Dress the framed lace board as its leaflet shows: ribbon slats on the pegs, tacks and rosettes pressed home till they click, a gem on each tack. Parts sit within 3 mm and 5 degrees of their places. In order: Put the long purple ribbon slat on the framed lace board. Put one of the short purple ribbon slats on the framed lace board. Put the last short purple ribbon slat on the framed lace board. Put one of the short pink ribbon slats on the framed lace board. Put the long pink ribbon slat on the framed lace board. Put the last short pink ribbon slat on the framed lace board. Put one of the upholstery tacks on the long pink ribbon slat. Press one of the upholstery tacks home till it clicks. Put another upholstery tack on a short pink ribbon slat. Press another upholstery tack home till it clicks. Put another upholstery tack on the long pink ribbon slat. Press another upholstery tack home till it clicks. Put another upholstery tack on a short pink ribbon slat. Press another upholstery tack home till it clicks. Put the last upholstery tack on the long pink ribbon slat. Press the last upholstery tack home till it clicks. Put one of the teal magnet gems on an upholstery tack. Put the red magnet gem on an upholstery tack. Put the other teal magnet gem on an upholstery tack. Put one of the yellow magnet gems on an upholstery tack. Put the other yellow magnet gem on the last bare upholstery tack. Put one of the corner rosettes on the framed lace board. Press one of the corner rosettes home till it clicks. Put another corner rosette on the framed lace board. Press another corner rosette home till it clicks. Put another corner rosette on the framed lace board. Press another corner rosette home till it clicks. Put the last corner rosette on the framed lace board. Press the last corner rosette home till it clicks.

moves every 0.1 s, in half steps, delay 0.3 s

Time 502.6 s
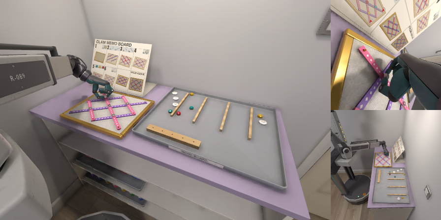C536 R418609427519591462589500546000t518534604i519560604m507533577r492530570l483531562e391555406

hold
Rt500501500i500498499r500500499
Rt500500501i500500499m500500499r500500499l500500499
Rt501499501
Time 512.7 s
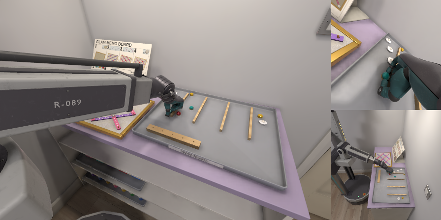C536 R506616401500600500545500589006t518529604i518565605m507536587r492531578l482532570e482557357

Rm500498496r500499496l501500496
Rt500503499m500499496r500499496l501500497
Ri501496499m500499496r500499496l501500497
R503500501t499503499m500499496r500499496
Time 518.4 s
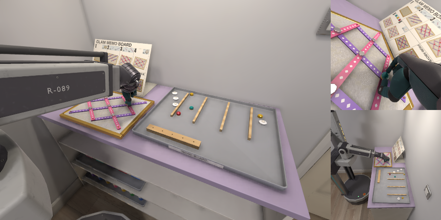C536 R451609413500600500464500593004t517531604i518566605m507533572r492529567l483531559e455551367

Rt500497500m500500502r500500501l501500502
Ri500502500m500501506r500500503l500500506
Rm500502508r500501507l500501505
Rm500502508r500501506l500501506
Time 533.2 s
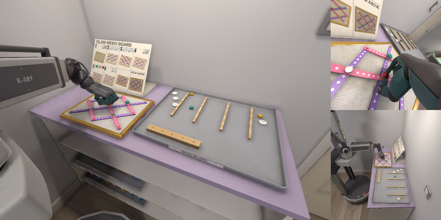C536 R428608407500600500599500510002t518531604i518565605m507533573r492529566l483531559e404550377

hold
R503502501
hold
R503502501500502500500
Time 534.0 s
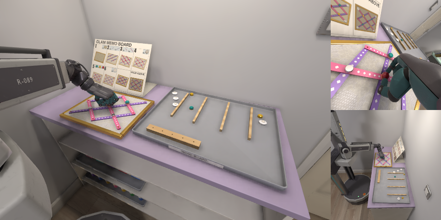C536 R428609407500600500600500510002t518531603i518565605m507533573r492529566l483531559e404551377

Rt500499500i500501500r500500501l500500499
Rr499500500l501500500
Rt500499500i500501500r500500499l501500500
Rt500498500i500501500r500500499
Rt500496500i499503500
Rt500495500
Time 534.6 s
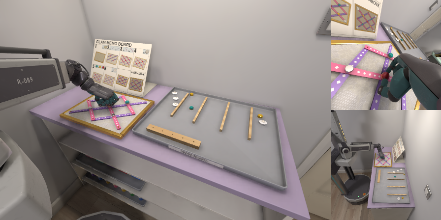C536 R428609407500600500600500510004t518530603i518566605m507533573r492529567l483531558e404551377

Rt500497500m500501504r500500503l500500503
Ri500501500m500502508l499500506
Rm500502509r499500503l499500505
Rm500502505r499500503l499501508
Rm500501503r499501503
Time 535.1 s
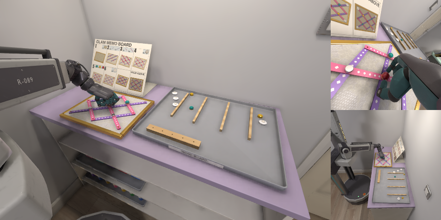C536 R428609407500600500600500510010t518526603i517569605m507533573r492529567l483531559e404551377

Rt499500501m500501503r500501503l500501506
Rr500501503
R502498499m499501503r500501503l501501502
R502492499r500501503l501501502
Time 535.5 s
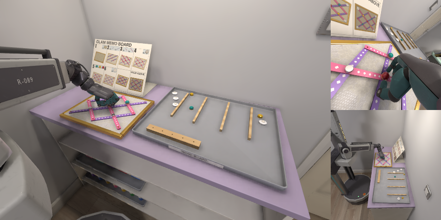C536 R428609407500600500600500510012t518526603i517569605m507535582r492530573l482531566e404551377

R503486501m500501502
R503480501m500500502
R504476501t500499500i500501500
R520474501500506500500m500500501
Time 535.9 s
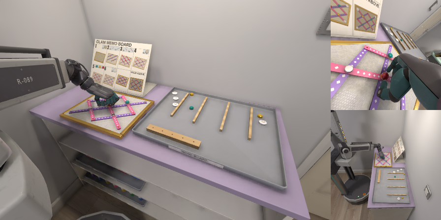C536 R428608407500600500600500510012t517526604i517569605m506536585r492531577l482532570e404551377

R541476502500516500500
R568484501500526500500
R587494501500534500500
R598500501500538500500
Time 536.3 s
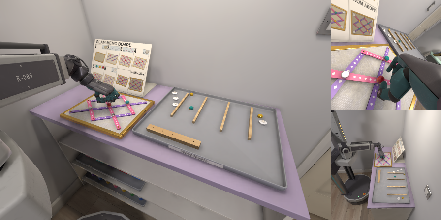C536 R430603407500600500600500507013t517525604i517570605m506536587r492531578l482532570e405547377

R599500503500538500500
R599500503500538500500
R598500501499538498500
R600500500499540498500
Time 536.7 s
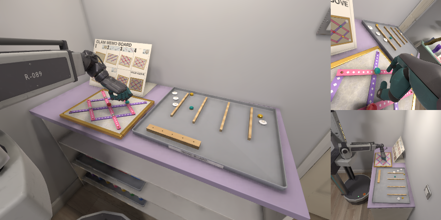C536 R448602408499600500598501482013t517525604i517570605m506536587r492531578l482532570e418545383

R600500500499540498500
R599500503499538498500
R599500503500538500500
R598500501500538500500
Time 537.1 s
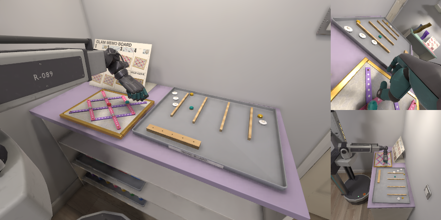C536 R468602408499600500590501456013t517525604i517570605m506536587r492531578l482532570e435546392

R598500501499538498500
R598500501499538498500
R598500501500538500500
R598500501500538500500
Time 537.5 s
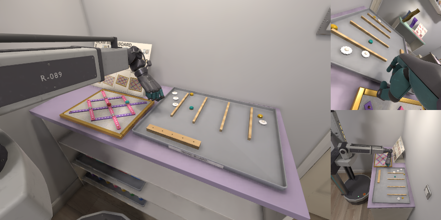C536 R488602408499600501574501433013t517525604i517570605m506536587r492531578l482532570e456546400

R598500501499538498500
R598500501499538498500
R596500502500538500500
R592502501500536500500
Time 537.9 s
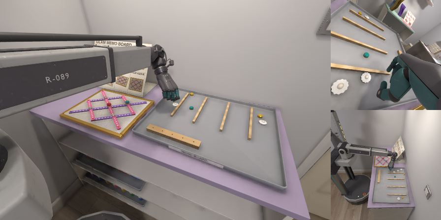C536 R509602409500600501552501415013t517525604i517570605m506536587r492531578l482532570e478546407

R579508501500530500500
R551524501499518498500
R522538501
R504530499500502500500
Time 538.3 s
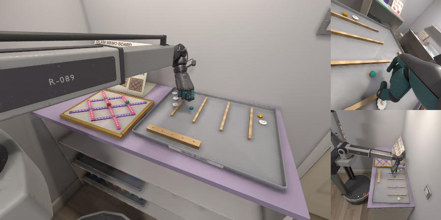C536 R528602409500600501528501404013t517525604i517570605m506536587r492531578l482532570e501547413

hold
hold
hold
R503500501
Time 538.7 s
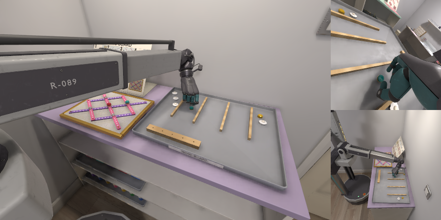C536 R532608409500600500522500402013t517525604i517570605m506536587r492531578l482532570e509552415

hold
hold
R500500500
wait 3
R501512497
R501524496
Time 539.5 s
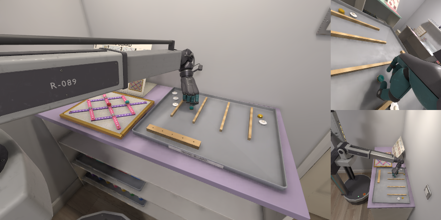C536 R532608409500600500522500403013t517525604i517570605m506536587r492531578l482532570e509552415

R502528493
R500528494
R501522496
R500516500
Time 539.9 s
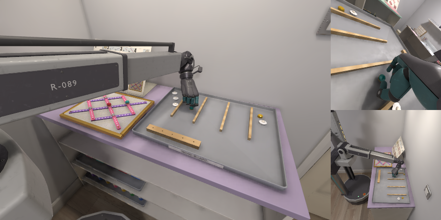C536 R532611409500600500522500403013t517525604i517570605m506536587r492531578l482532570e509554415

R503510501
R502508499
R502506499
hold
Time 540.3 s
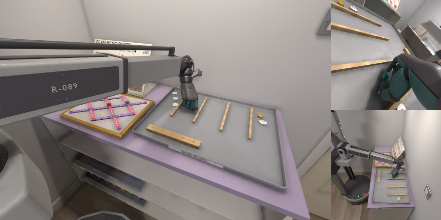C536 R532615408500600500522500403013t517525604i517570605m506536587r492531578l482532570e509558414

R500502500
hold
Rt500502500i499499501
Rt500505500i500496500
hold
Rt501504500i501495500
Ri501495500
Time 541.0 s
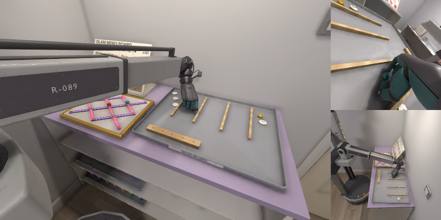C536 R532616408500600500522500403013t517525604i518570605m506536587r492531578l482532570e509559414

R501502502t500502500
Rt500501500i500498500
Rt500500499i500498499m500500499r500500499
Rt500501498i500496498m500498496r500499496l501499496
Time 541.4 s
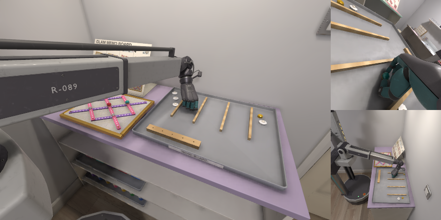C536 R532616408500600500522500403006t518530604i518566605m506536587r492531578l482532570e509559414

hold
Rt500504498i501495498m500498496r500499496l502499496
Rm500498496r500499496l502500496
Rm500498496r500499496l501500496
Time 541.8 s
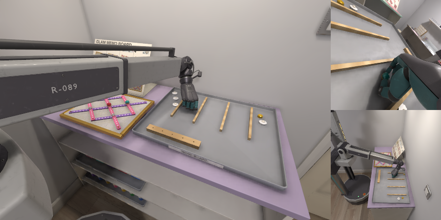C536 R532616408500600500522500403005t518530604i518564604m506535585r492531576l482532568e509559414

Rt500503499m500499496r500499496l501499496
R502496499m500499496r500499496l501499496
R502490499m500499496r500499496l501500497
R500486500
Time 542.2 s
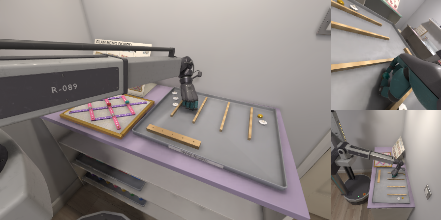C536 R532616408500600500522500403002t518531604i518564604m507533580r492530572l483531563e509559414

R500482500m500500497r500500496
R500478500
R502472499
R500454500m500501498r499500497
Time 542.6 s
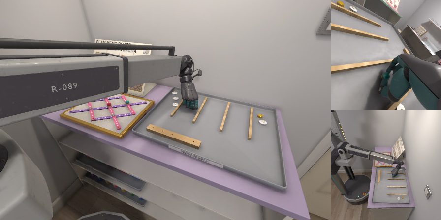C536 R532614408500600500522500403002t518531604i518564604m507532576r492529568l484531559e509558414

R489442500500496500500
R455454499500486500500
R420476497498474501500
R399492496498466501500
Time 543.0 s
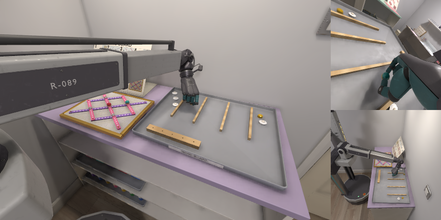C536 R532606408500600500523500403002t518531604i518564604m507533573r492529566l483531559e509552414

R392498496500464500500
R390500497500464500500
R392502496500464500500
R394502495500466500500
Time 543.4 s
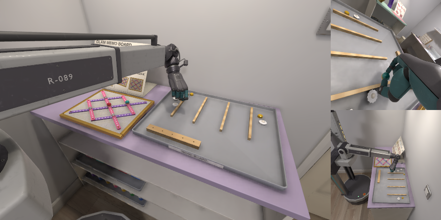C536 R515601407500600500541500409002t518531604i518564604m507533572r492529566l483531558e492546410

R392500496500464500500
R392500496501464502500
R392500496499464503500
R392500496499464503500
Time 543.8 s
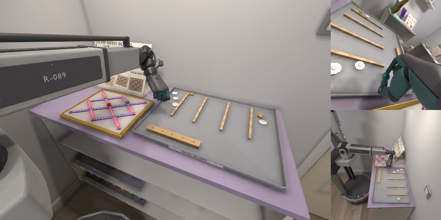C536 R492601406501600500563499422002t518531604i518564604m507533572r492529566l483531558e466546403

R392500496501466502500
R392502496501466502500
R394500495501464502500
R395500497501464502500
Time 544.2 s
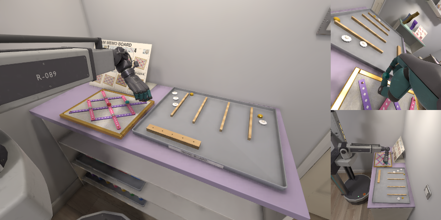C536 R469601405501600500581499442002t518531604i518564604m507533572r492529566l483531558e443546396

R394500495501464502500
R392500496499464503500
R392500496499464503500
R395500497501464502500
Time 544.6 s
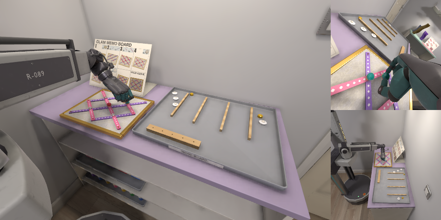C536 R446601404501600500593499464002t518531604i518564604m507533572r492529566l483531558e421545387

R397500497501466502500
R403500496499468503500
R413502499499470503500
R436510500501478502500
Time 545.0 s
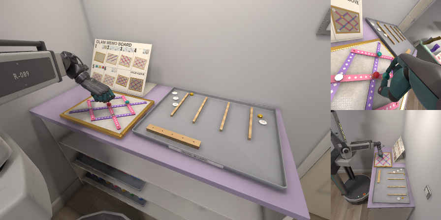C536 R424601403501600500599499490002t518531604i518564604m507533572r492529566l483531558e402545379

R460514500501486502500
R481510500
hold
hold
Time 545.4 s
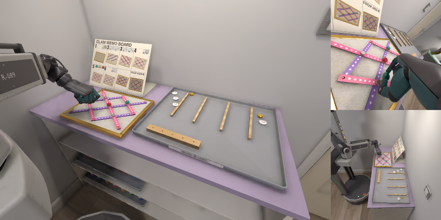C536 R407602402501600500600499509002t518531604i518564604m507533572r492529566l483531558e388546373

hold
R503500501
hold
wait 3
R503506501
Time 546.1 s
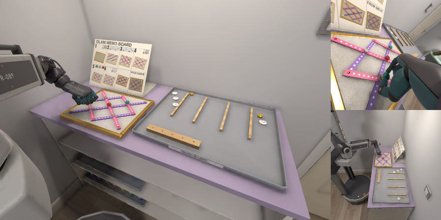C536 R405603402500600500599500510002t518531604i518564604m507533572r492529566l483531558e386547373

R504512501
R504516501
R504516501
R503514501
R503512501
R503510501
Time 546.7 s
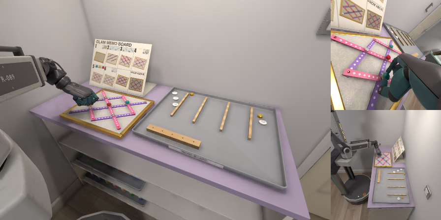C536 R406605402500600500599500510002t518531604i518564604m507533572r492529566l483531558e386548373

R503508501
R502508499
R502506499
Rr500501498l500500501
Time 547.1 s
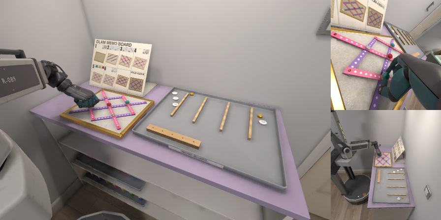C536 R406608402500600500599500510002t518531604i518564604m507533572r492529566l483531558e386551373

R503504501
hold
hold
hold
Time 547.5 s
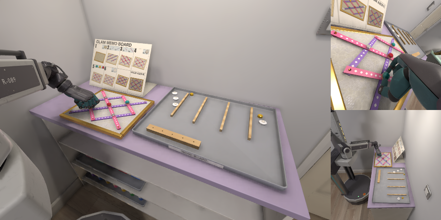C536 R406609402500600500599500510003t517531604i518565605m507533572r492529566l483531558e386551373

Rt500501499i500498499r500500499
Rt501500500i500501500r500499500l501500500
Rt500499500r500499500l501500500
Ri500501500r499500500l501500500
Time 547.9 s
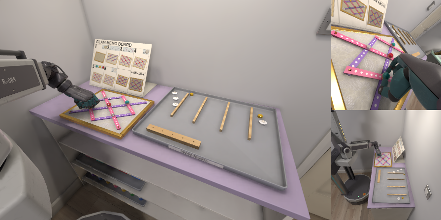C536 R406609402500600500599500510003t517531604i518565605m507533572r492530566l483531559e386551373

Rt500498500i500501500r500501500l500500501
Rt500497500i500503500l500500501
Rt500496500l500501500
Rm500500504r500500503l500500502
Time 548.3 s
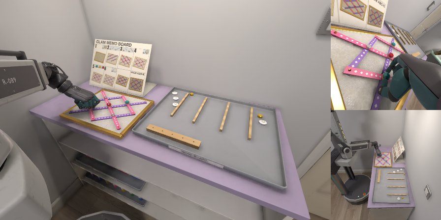C536 R406609402500600500599500510004t517530603i518566605m507533572r492529566l483531558e386552373

Ri499501500m500502508r499500507l500500506
Rm500502509r499501507l500500505
Rm500502508r499501507l500501508
Rm500501503r500501503
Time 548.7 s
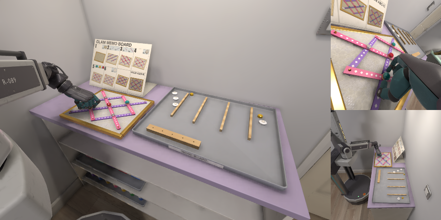C536 R406609402500600500599500510010t518526603i518569605m507533574r492530568l482531560e386552373

Rm500501503r500501503l500501506
Rm500501503r500501502l500501502
Rl500501502
R503494501m499501502
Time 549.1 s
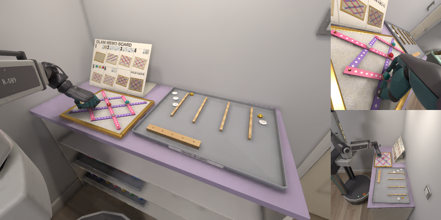C536 R406609402500600500599500510011t518526603i517569605m507535583r492531576l482531568e386552373

R503488501m499501502
R502484499l500500501
R502484499m500500501
R503484501
R503484501
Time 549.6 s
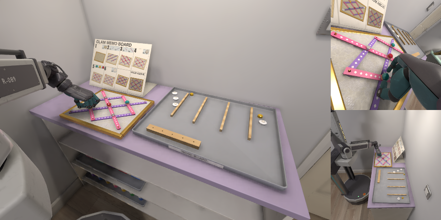C536 R406608403500600500599500510012t518526603i517569605m506536586r491532578l482532570e386551373

R503488501
hold
hold
Rt500501500
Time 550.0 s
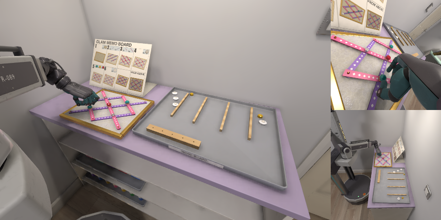C536 R406604402500600500599500510012t518526603i517569605m506536587r491532578l482532570e386548373

Rt500504501i501496500
Rt500505501
Rt500504500i501495500
Ri500495500
Rt500502500i500495500
Ri500495499
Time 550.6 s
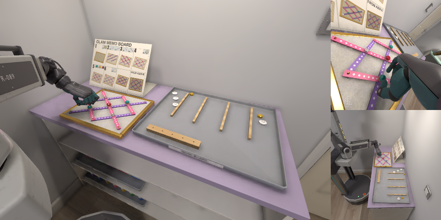C536 R406604403500600500599500510007t518529604i518567605m506536587r491532578l482532570e386547373

Rt500502500i501495498
Rt500503500i501496499
Rt500504500
Rt500504500i500499500
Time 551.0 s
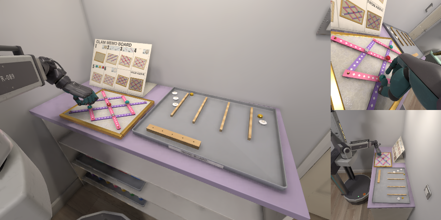C536 R406604403500600500599500510002t518532604i518561605m506536587r491532578l482532570e386547373

Rt500504500
Rt500501499i500498499
Rt500499500i499500500
Rt500501500i500500499
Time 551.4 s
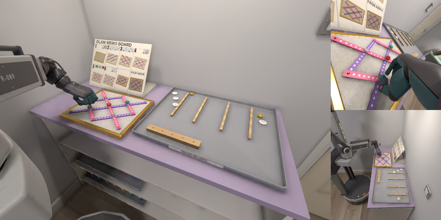C536 R406604403500600500599500510000t517536604i519557604m506536587r491532578l482532570e386547373

Ri500501500
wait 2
R503502501
hold
R503504501
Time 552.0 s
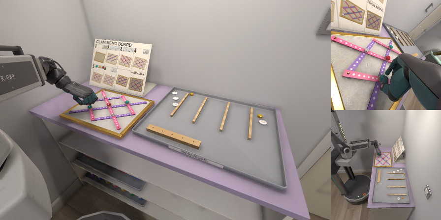C536 R406604403500600500599500510000t518538604i519557603m506536587r491532578l482532570e386547373

R503506501
R503508501
R502508499
R502506499
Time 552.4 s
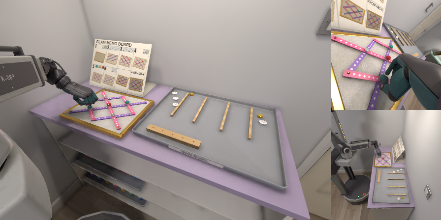C536 R406605403500600500599500510000t518538604i519557603m506536587r491532578l482532570e386548373

R500504500
R500504500
R502504499t500499501
R504504499
